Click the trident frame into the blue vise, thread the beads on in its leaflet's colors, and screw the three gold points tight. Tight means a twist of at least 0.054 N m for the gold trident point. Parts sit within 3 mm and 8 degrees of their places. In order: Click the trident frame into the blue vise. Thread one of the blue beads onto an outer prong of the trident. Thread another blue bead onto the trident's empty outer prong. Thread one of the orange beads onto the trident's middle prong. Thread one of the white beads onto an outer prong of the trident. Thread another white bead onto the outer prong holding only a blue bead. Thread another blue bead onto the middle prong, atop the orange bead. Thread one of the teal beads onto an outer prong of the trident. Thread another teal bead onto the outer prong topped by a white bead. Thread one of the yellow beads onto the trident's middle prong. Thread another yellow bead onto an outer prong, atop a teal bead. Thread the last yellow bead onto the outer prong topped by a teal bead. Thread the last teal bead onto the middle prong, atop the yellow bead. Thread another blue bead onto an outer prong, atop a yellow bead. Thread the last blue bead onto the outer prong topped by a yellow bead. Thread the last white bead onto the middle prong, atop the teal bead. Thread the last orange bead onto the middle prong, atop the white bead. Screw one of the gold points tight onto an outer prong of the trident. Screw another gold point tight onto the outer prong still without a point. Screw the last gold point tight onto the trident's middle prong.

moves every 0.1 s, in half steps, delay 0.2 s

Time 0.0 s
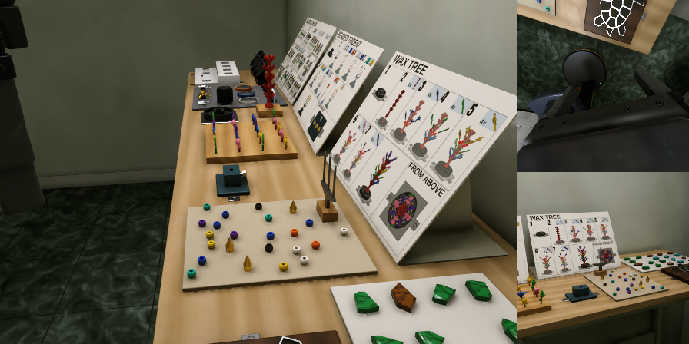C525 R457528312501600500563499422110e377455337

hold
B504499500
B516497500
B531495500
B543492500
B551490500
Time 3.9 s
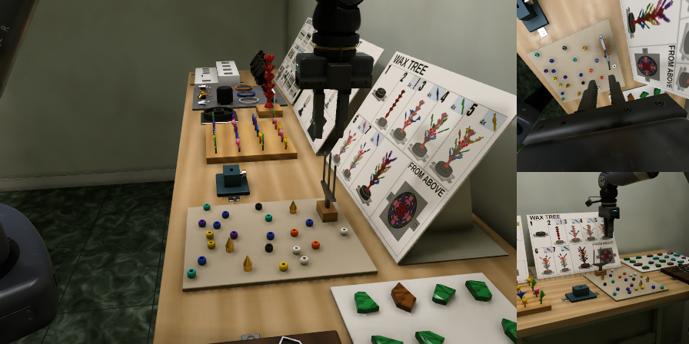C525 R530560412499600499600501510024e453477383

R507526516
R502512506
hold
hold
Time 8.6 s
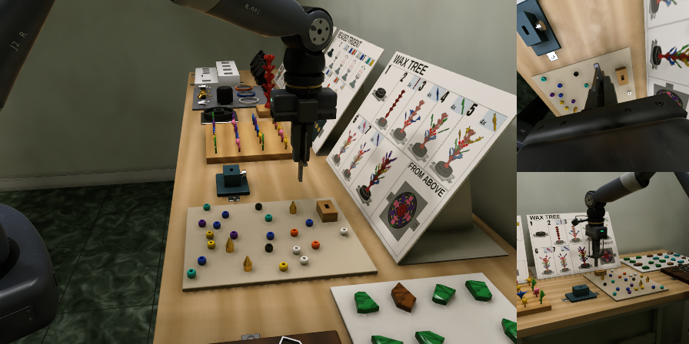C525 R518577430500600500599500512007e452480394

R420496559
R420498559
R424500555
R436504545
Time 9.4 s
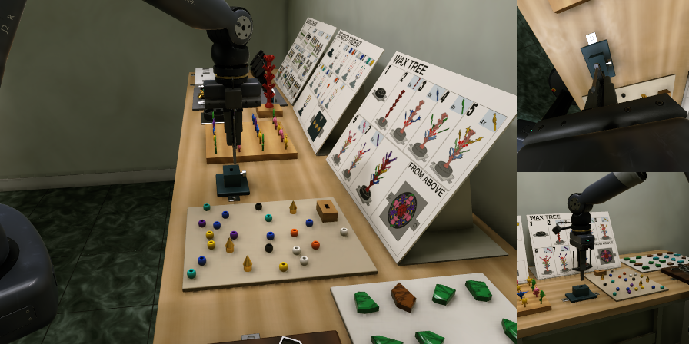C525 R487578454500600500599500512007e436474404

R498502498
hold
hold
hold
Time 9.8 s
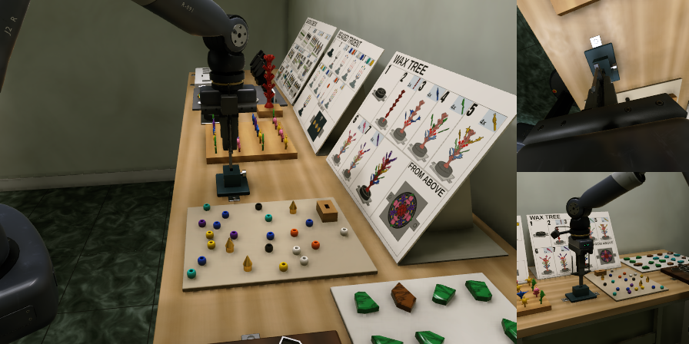C525 R485581455500600500599500512007e437475405

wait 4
R502502498500502498500
R502506500
R500508500
R500506498
R500504496
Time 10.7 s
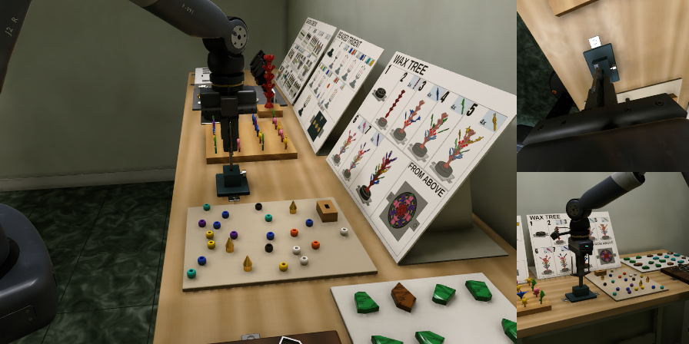C525 R486582455501600500599499511007e437475405

R500504498
hold
hold
hold
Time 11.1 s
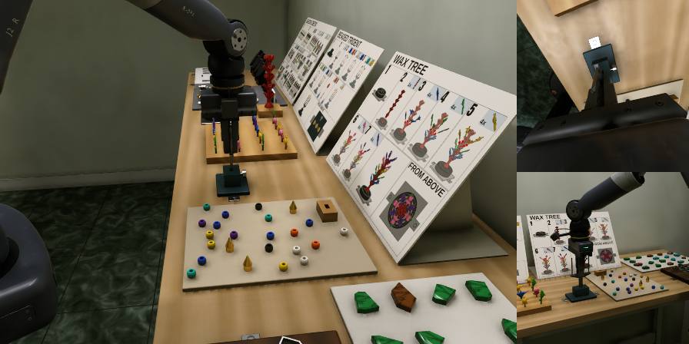C525 R486583455501600500599499511007e437476406

hold
R500506496
R500512496
R500516496
R500516496
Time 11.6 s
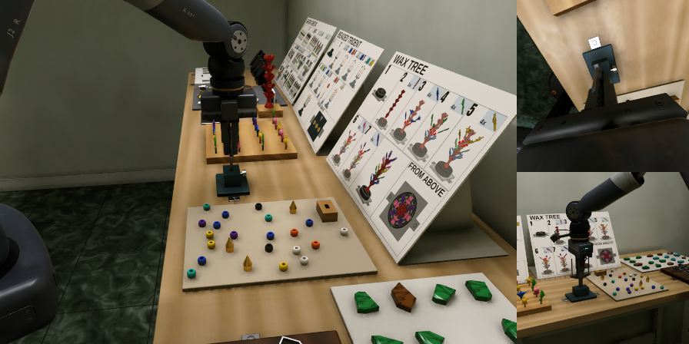C525 R486585455501600500599499511007e438476406

R500516498
R498518496
R498522496
R498528496
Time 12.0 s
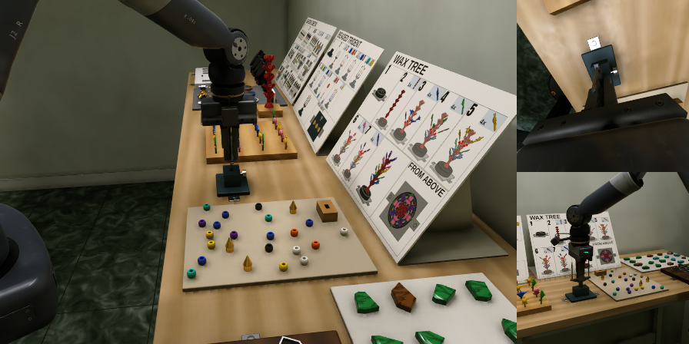C525 R486587455501600501599499511007e439478407

hold
R500526496
hold
hold
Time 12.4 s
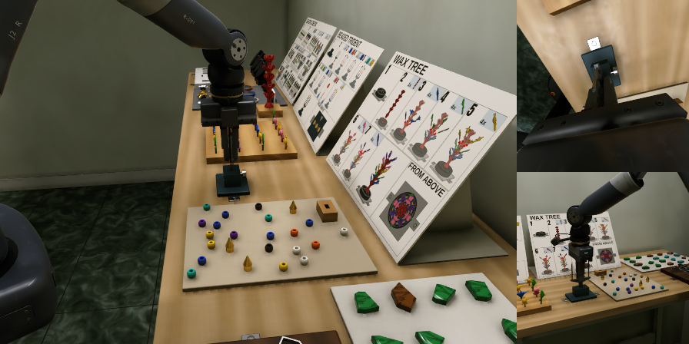C525 R486588455501600501599499511007e439478407

R500518496
R500510496
R500502496
R500494496
R500492496
hold
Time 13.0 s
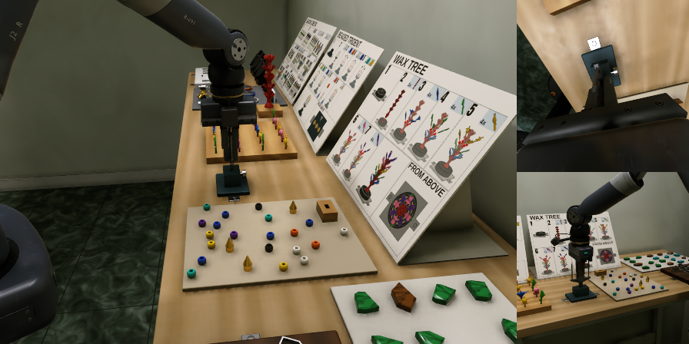C525 R486588455501600501599499511007e439478407

hold
R500496496
R500498496498500500517
hold
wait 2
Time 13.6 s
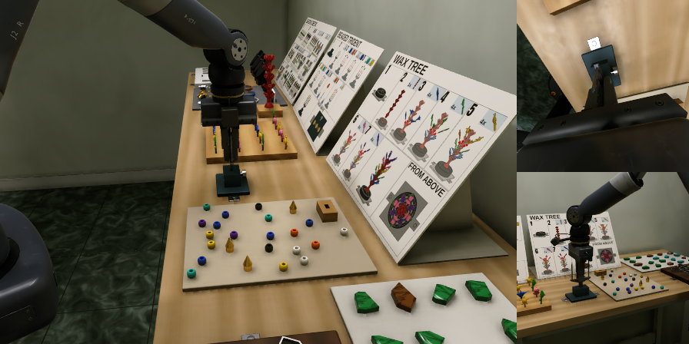C525 R486588455501600501599499511007e439478407

hold
hold
R498488498
R498472498
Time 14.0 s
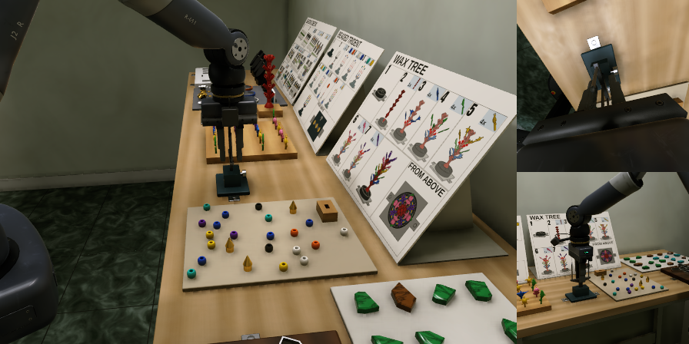C525 R486587455501600500599499511024e439478407

R500448498
R500428498
R500414492500502500500
R499416482500506500500
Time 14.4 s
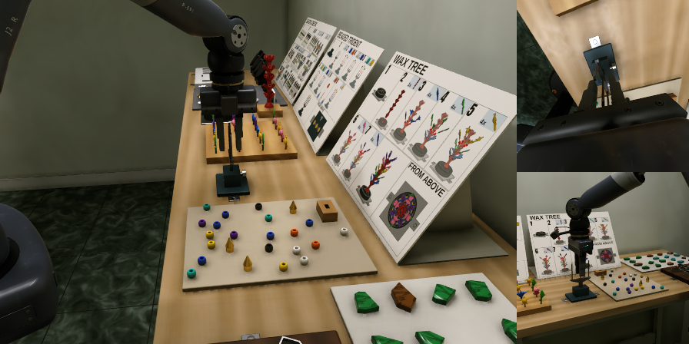C525 R486579455501600500599499511024e437475405

R498452452500518500500
R497498424500530500500
R497534416500534500500
R497552422500534500500
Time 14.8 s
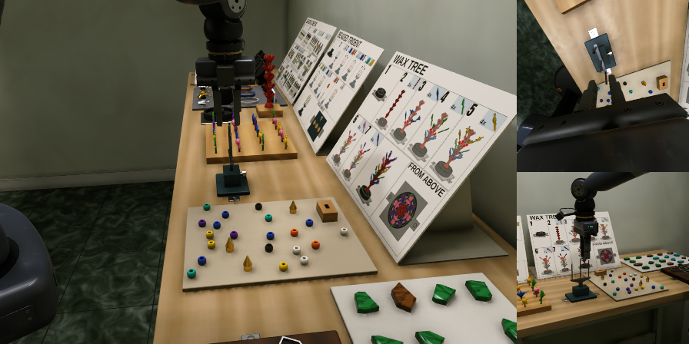C525 R485566448501600500600499502024e432468398

R495562428500534500500
R495566430500536500500
R497566432500534500500
R498564436500532500500
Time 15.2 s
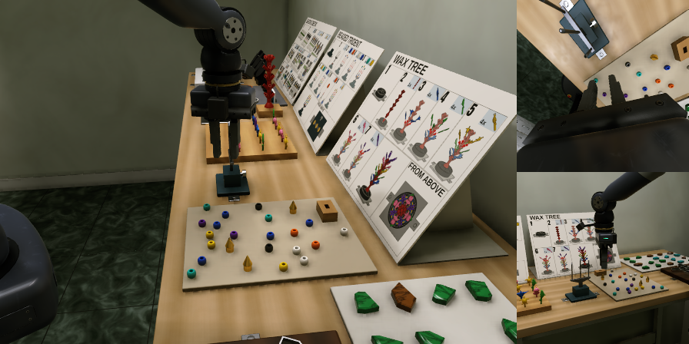C525 R485579431501600500597499475024e433466392

R496558450500526500500
R497548468500516500500
R497536484500508500500
R500526494
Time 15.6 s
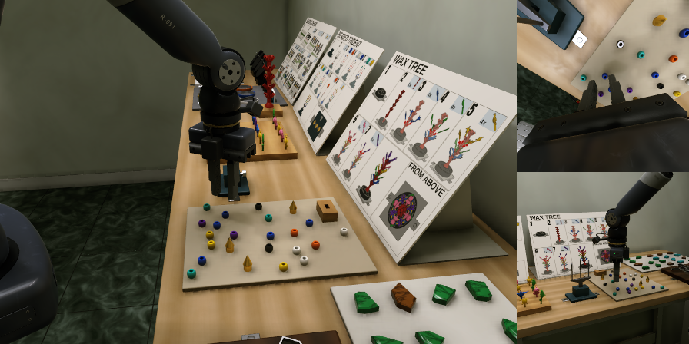C525 R484592420500600500589500455024e438469390

R500514496
R500504498
hold
hold
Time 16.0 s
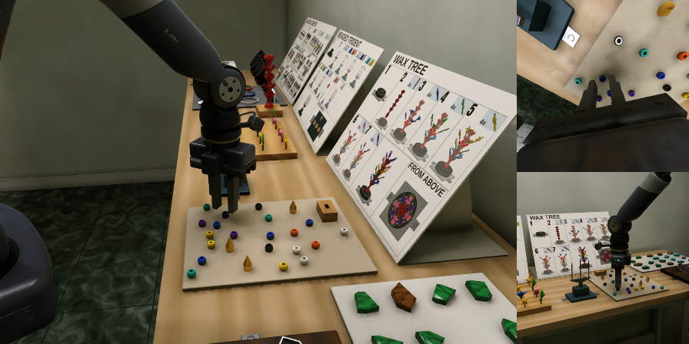C525 R484597418500600500588500453024e442471391

hold
hold
R500498500
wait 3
R500508498
R498518498
R498520498
R498518498
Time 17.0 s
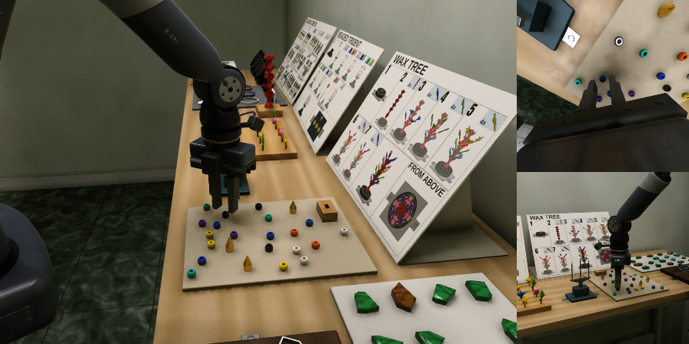C525 R485598419500600500588500453024e442471392

R500510500
hold
hold
R498500498500500500476
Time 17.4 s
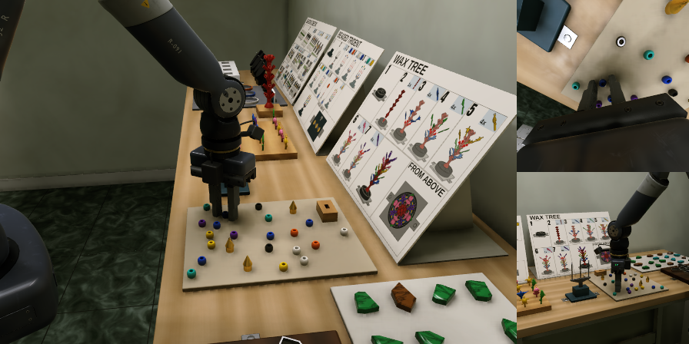C525 R485602419500600500588500453024e444473393

hold
hold
R500498498
hold
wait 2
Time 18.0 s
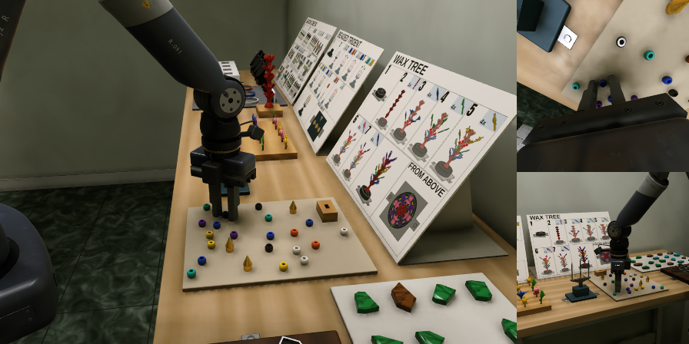C525 R484602419500600500588500453021e444473393

hold
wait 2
R498488500
R498472502
R501452516
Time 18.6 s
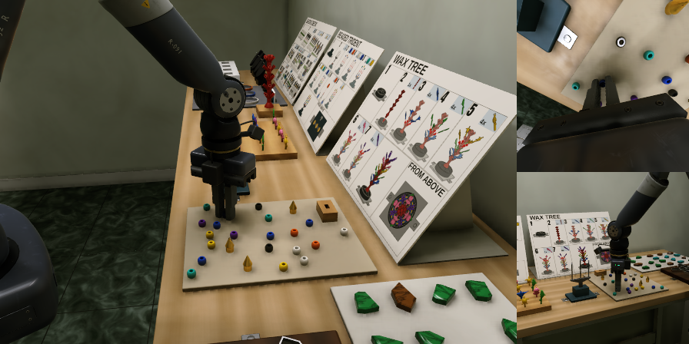C525 R485602418500600500588500453012e444473393

R501436532
R500424548
R500418558
R500418562500500500500
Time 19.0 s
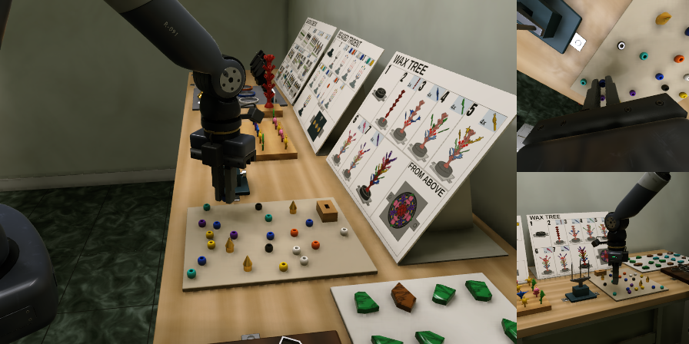C525 R485592422501600500588500453012e439469391

R500418564
R501424566
R501430572
R501452584
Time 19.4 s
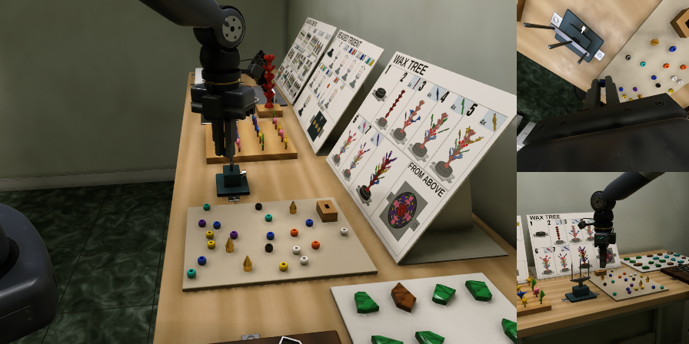C525 R484574436501600500588499453012e432466392

R502476592
R501500580
R500514560
R499520534
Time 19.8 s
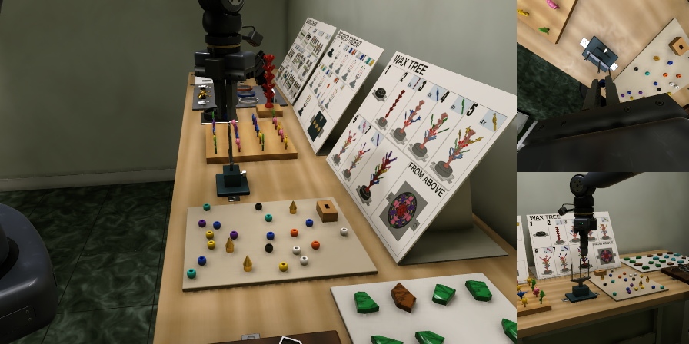C525 R485563454501600500588499453012e431469399

R498522512
R500512500
R500504498
hold
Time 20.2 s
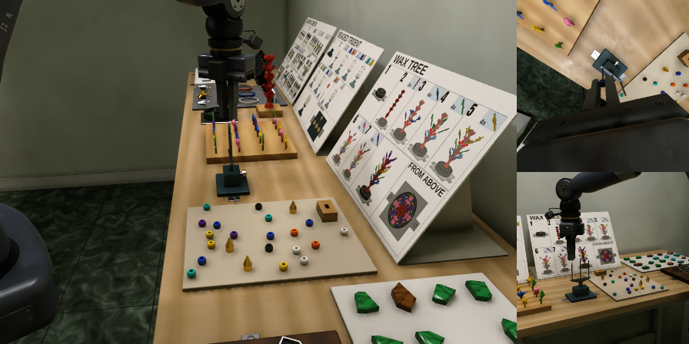C525 R485567463500600500588500453012e434474405

hold
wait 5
R500504496
R500510496
R500514498
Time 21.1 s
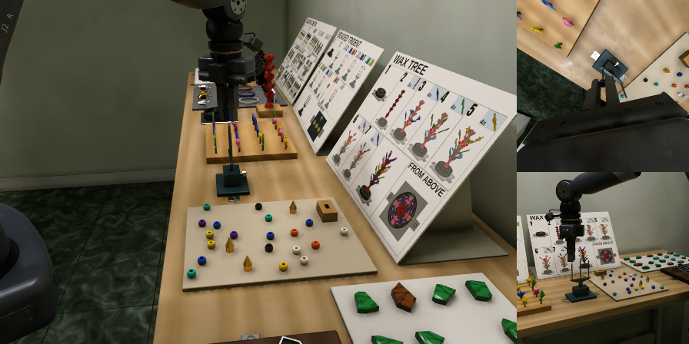C525 R485568463501600500588500453012e434474406

R498516498
R500530498
R500542498
R500550498
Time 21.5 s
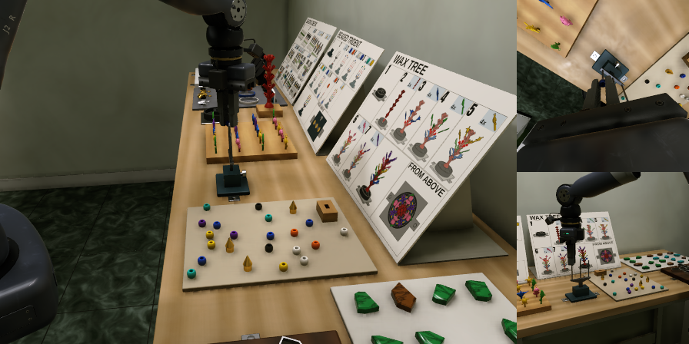C525 R485572463500600500588500453012e435475406

R500550498
R500540498
R500524498
R500512498
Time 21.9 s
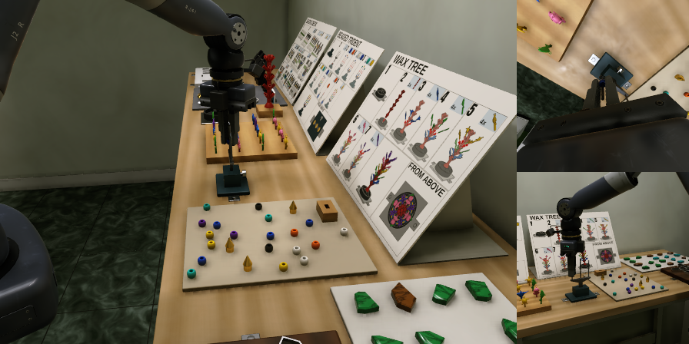C525 R485583463500600500588500453012e437478409

hold
hold
R500500498500500500512
hold
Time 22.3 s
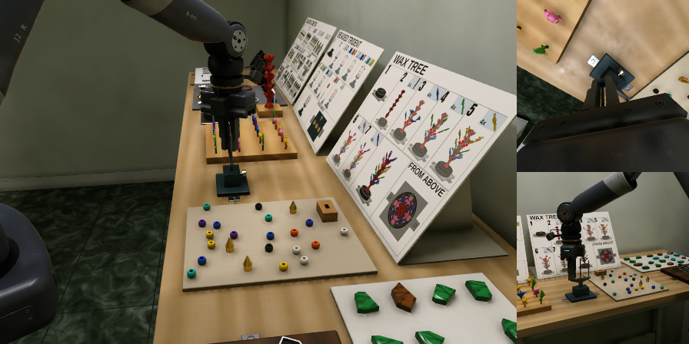C525 R485585463500600500588500453012e438480410

hold
hold
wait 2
R498484498
R498466498
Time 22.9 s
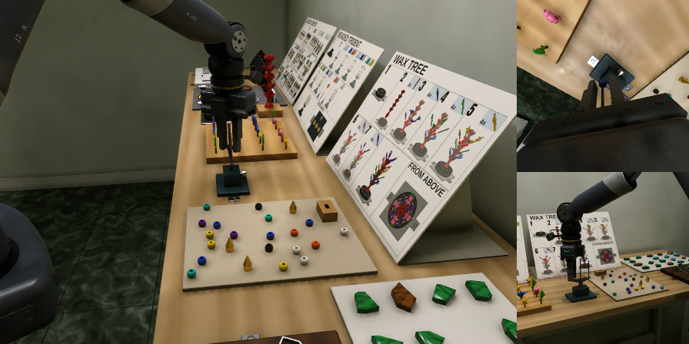C525 R485585463500600500588500453024e438480410

R500440498
R502418494
R511412480
R527422461
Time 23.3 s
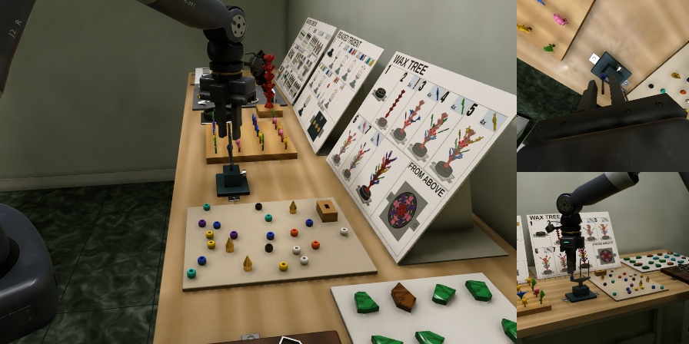C525 R485576463501600500588500453024e436477408

R544466438
R555510422
R559538416500500500500
R557548420
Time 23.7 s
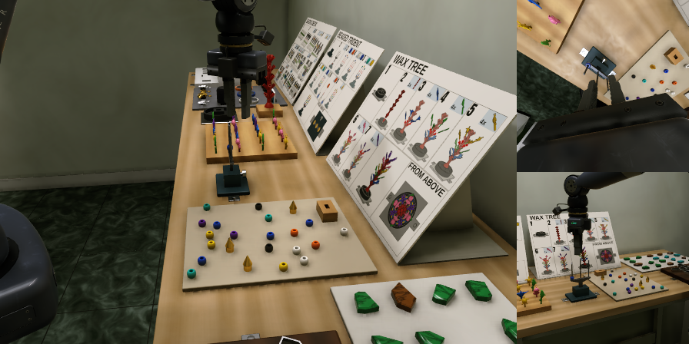C525 R492564453501600500588500453024e435472401

R555552420
R555552420
R555552420
R557552420
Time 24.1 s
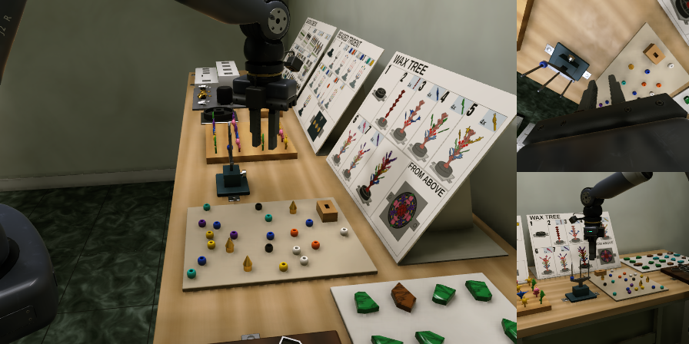C525 R505575435500600501588500453024e443474395

R555550422
R553550426
R542546438
R530542455
